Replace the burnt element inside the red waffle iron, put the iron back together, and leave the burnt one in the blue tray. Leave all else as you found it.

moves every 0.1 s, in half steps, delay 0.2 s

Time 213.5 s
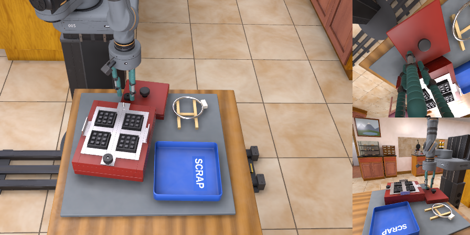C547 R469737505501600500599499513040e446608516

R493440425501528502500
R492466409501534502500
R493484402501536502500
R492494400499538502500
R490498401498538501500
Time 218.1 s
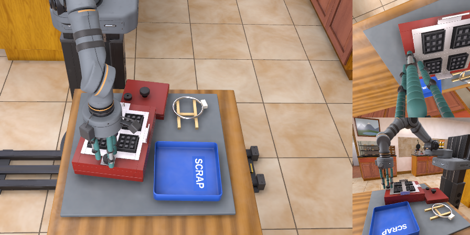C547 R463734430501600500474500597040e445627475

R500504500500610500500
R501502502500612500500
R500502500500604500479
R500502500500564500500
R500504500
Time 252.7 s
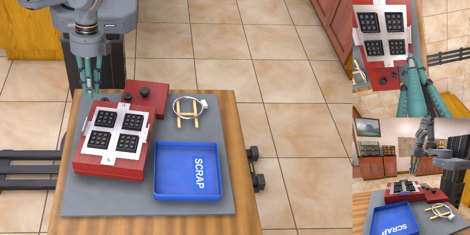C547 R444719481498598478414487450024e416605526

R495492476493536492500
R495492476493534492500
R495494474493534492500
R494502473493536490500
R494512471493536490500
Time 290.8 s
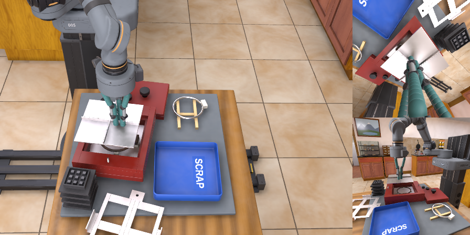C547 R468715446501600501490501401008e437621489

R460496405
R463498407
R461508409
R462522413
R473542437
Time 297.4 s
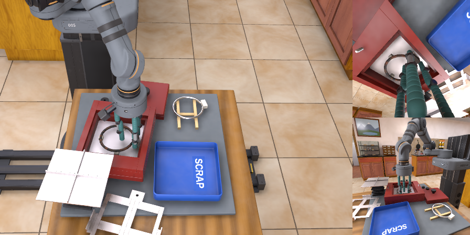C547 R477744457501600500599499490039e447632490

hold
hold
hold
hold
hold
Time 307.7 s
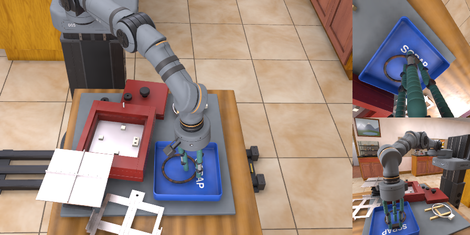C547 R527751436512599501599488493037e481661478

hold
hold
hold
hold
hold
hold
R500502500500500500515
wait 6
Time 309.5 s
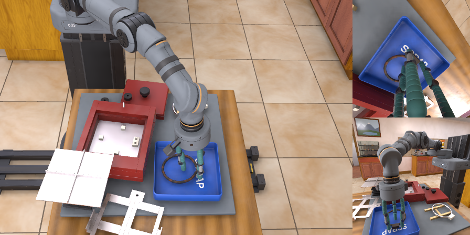C547 R527750436512599501599488493052e481660478

R493422527501496502500e487432518
R499420552499494502500e485424534
R506436577499490504500
R508458593500486506500
R513478602500486506500
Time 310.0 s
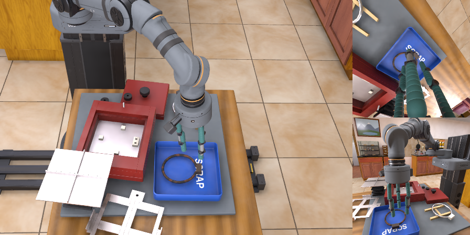C547 R526731447511599500599489498052e477643485

R515488608500486506500
R515490608502484506500
R515490608502484506500
R514492606500486506500
R514494606500486506500
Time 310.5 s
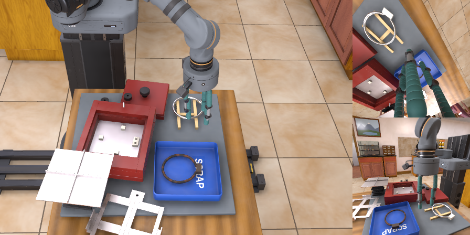C547 R530727476506600500599494512052e478632502

R515508604502486506500
R513534596502486506500e520512546
R511556576501488504500
R506570544
R502568522502498501500
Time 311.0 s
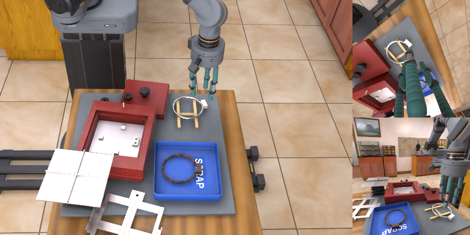C547 R534732502501600499597499524052e483632515

R500550506
R500532500
R500518500
R500510500
hold
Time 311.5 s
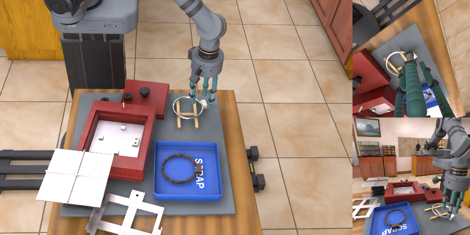C547 R534745504500600500597500525052e487639516

hold
R500500500
hold
R499502502500498500500
R498508507500494500500
R497514511500492500500
R498520507
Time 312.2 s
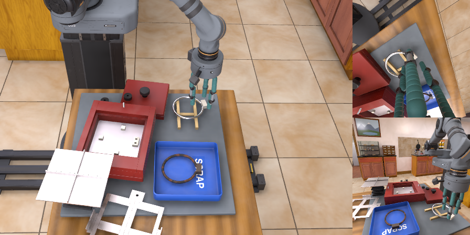C547 R534746505500600500596500526052e487639516

R498522501
R499516498
R500508500500500500474
R500504500
R500504500
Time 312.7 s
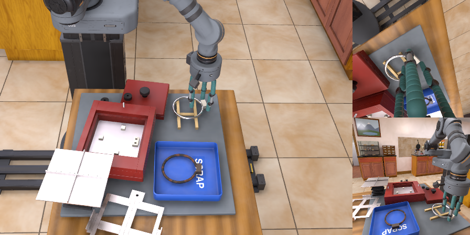C547 R534750506500600500596500529052e488642516

hold
hold
hold
hold
hold
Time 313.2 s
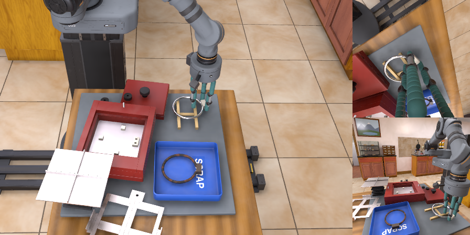C547 R534751506500600500596500529038e488642516

hold
hold
hold
R500488500
R498474499
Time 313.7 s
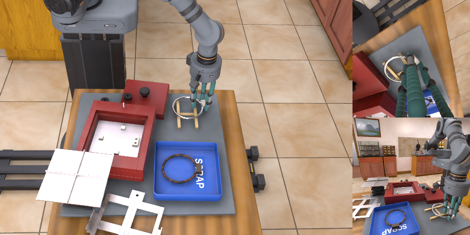C547 R534751506500600500596500529037e488642516

R492448494500502500500
R483430486500504500500
R466426468500508500500
R447438453501510502500
R430460439501514502500
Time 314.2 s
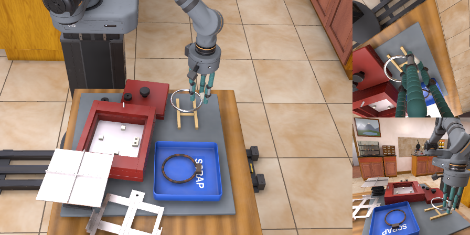C547 R530737502501600500597499526037e481632515

R422482433501516502500e441484467
R420492432500516500500
R422496433500516500500
R422498431500516500500
R420498432501516502500
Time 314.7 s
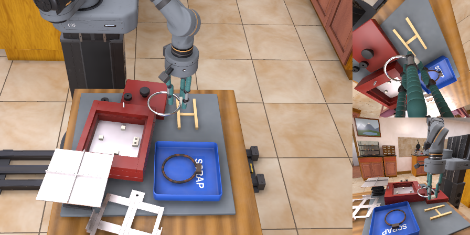C547 R509731485501600500599499512037e464626507

R420498433501516502500
R422498431498516501500
R420498432498516501500
R422502433501516502500
R438518445501512502500
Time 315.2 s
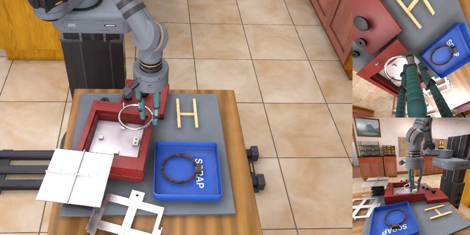C547 R487730466501600500600499497037e450624498

R458536462498508501500
R478538481498504501500
R490532495
R499520498
R502512499
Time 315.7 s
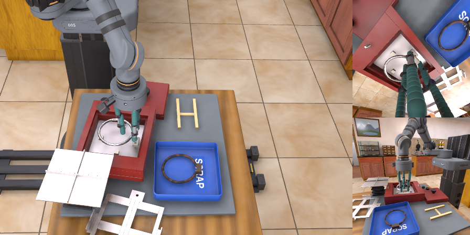C547 R477738457501600500600499490037e445628491

hold
R501502502
hold
hold
hold
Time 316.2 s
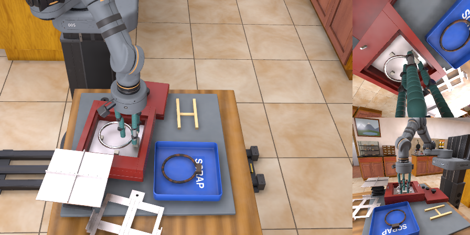C547 R477740457501600500600499490037e446629491

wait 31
R502504499
R504510501
R502514501
R500512500e498514501
R500510500
R500510500
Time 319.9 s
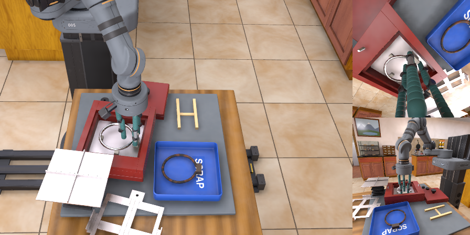C547 R478742457500600500600500490037e447631491

R500516500
R500520500
R498520501
R498522501
R498524501
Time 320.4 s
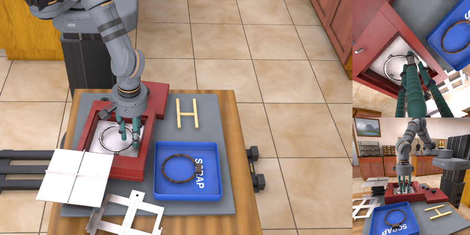C547 R478744457501600500599499490037e446633490

R500526500
R500528500
hold
R498522501
R498516501
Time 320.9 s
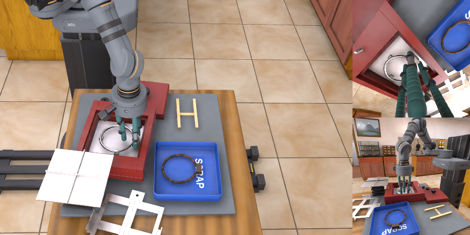C547 R478744457502600500599498490037e446633490

R498510501
R500504500
hold
hold
hold
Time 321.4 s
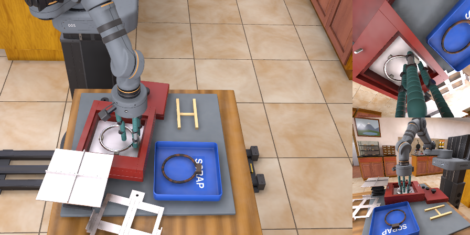C547 R478744457501600500600499490037e446633490

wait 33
R498500501
R498498501
hold
hold
hold
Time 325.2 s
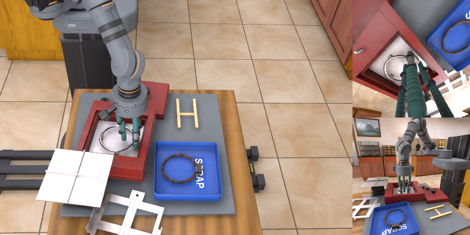C547 R478744457501600500600499490037e446632491

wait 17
R498496501500502500515
hold
hold
hold
R502502499
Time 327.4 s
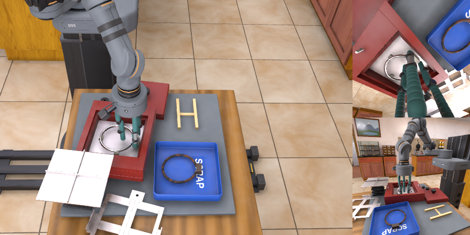C547 R477743457501600500599499489049e446632491

hold
hold
R500488500
R500474500
R499450496500504500500
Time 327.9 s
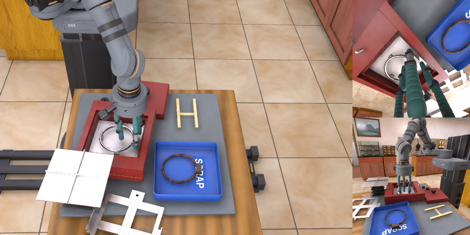C547 R478743457501600500599499489052e446632491

R495428489501508502500
R488422479501520502500
R484430467500530500471
R480448460500536500500
R480466458502538499500
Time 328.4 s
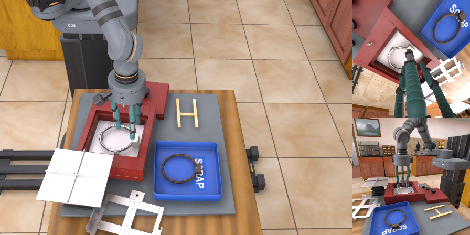C547 R475725453501600500597499476051e442623492

R480482458502536501500
R480488458501538502500
R480490460498538501500
R478490461498538501500
R478492461500536500500
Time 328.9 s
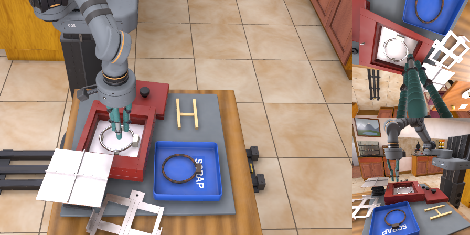C547 R470719442500600500582500443023e439623487

R480492460500536500500
R480492458500538500500
R480492460500538500500
R478492461498536501500
R480492460498536501500
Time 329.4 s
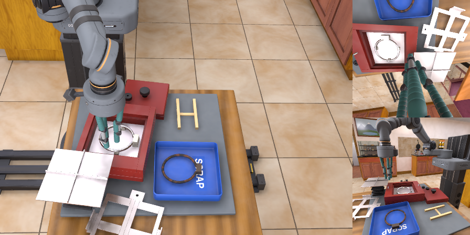C547 R464716431501600501557500418023e438627480

R480492458500538500500
R480492458500536500500
R480492460498536501500
R478490461498538501500
R478492461500538500500
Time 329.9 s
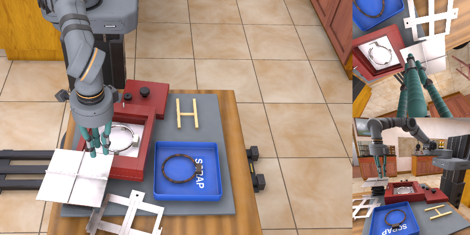C547 R458714419500600500525500403023e437632474

R480496460500536500500
R483512463500532500500
R485532469498528501500
R490538480498518501500
R495534491
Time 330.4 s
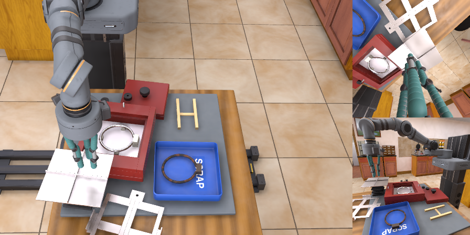C547 R453716410501600501493501400023e438642466

R499524496
R499516498
R502508499
hold
R500500500
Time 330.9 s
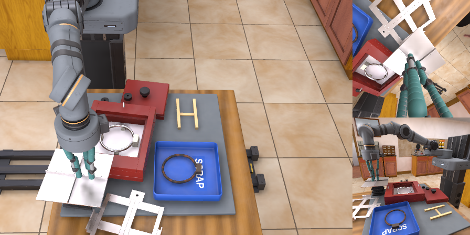C547 R453722408501600500490500401023e438645465

hold
hold
R500504500
R500512500
R500516500
R500516500
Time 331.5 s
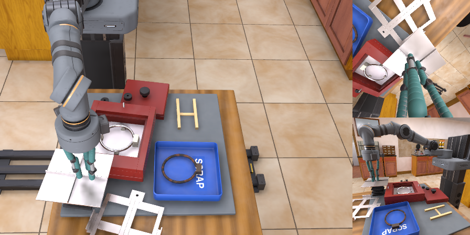C547 R453723408500600500490500400023e438645465

R500512500
R500508500500500500477
R500506500
R500504500
hold
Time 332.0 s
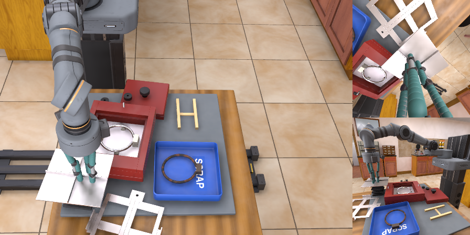C547 R453726408501600500490500400017e437646465

hold
R500490500
R502476506e497492503
R511460522
R519454544
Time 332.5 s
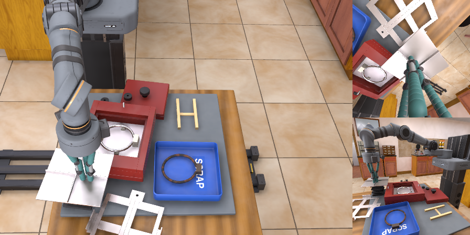C547 R453725409501600500490500400008e437645465

R528464569498500499500
R536484588
R540496597499500498500
R542498596
R542498594502500499500
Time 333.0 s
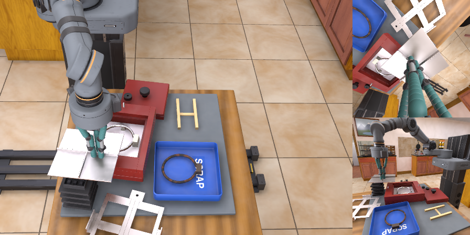C547 R461718427502600497490497401008e435628480

R540500595501500498500
R537512593
R535526584500502500500e511494545
R525542559
R514552533502500499500
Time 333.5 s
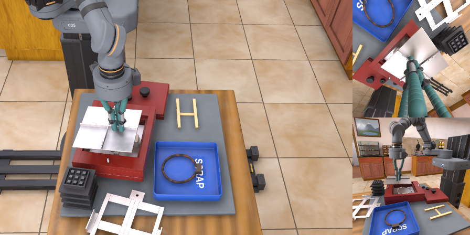C547 R471722452503600496489496401008e437621495

R506544513
R499532504
R500518500
R500510500
hold
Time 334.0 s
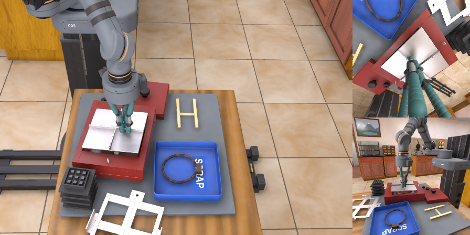C547 R473732457503600497489497401008e439625495

hold
hold
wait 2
R501500502501500504500
R501504504502498506500
R500508506502498506500
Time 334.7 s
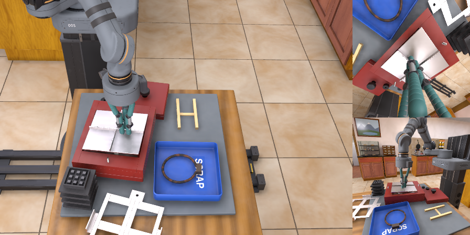C547 R473733456503600497489497401008e440626495

R496512507
R497516505503500503500
R500520500506500505500
R502518499506500505500
R502512499
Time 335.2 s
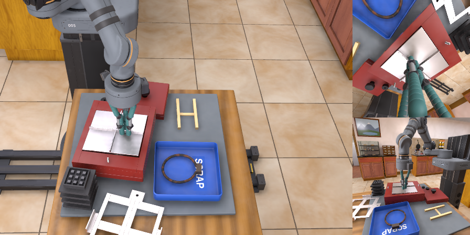C547 R473736457499600499490499401008e443628492

hold
hold
hold
hold
R500502500500500500515
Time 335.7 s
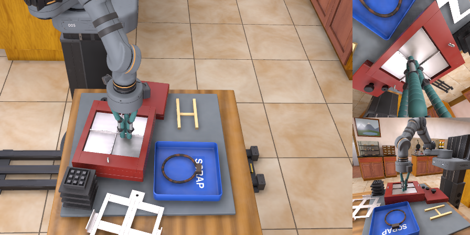C547 R473739457498600501490501401008e444630492

hold
hold
hold
hold
hold
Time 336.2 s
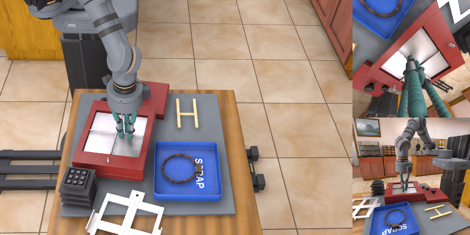C547 R473739457498600501490501401022e444630491

R500498500
R500488500
R499474498
R498452494
R494434487
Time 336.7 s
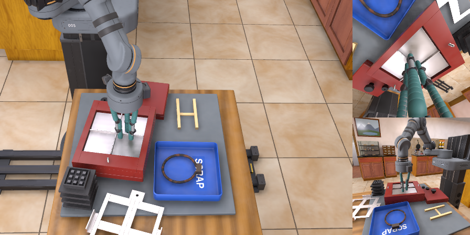C547 R473737457498600501490501401023e443628492

R483426470
R472430448500500500540
R461448428500500500540
R451472418500500500540
R448488413500500500540
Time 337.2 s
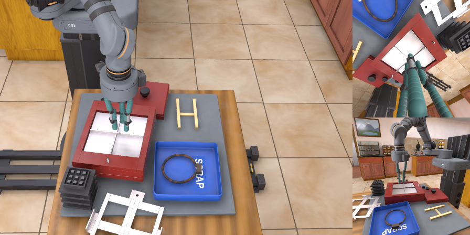C547 R469720449499600500490500401028e438622490

R448496413500500500540
R448496413499500498536
R448498413
R448500413
R453506418
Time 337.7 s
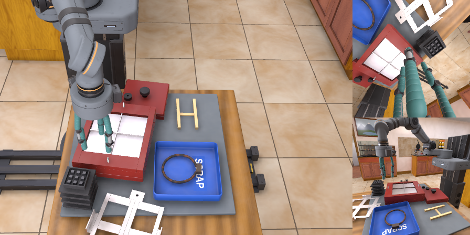C547 R455716425500600502490502401070e433630476

R463526438
R476542461
R488540481
R496530493496502499500
R501520498
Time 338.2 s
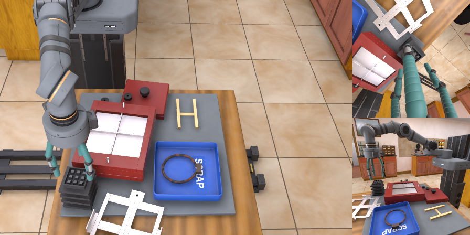C547 R445723409500600502490502400084e432644465

R500512500498500501500
hold
hold
hold
hold
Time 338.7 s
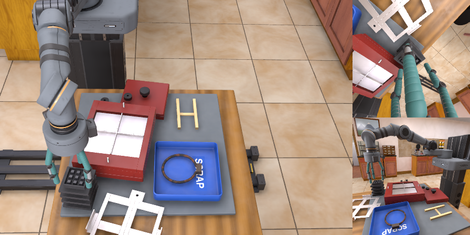C547 R445727409500600500490500401084e432644465

R499508498
R501514498
R501518498
R500516500
R500512500
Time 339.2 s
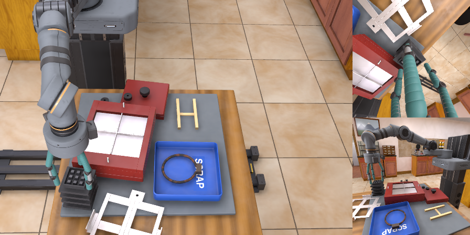C547 R445729408500600500490500401084e432646465

R500508500500500500475
R500506500
hold
hold
R500500500
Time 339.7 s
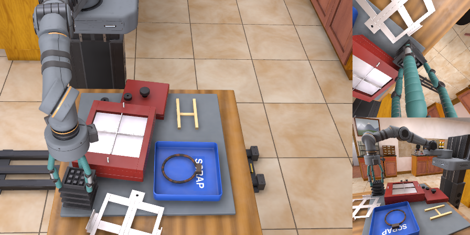C547 R445731408500600500490500401073e432647465

hold
hold
hold
hold
R500490500
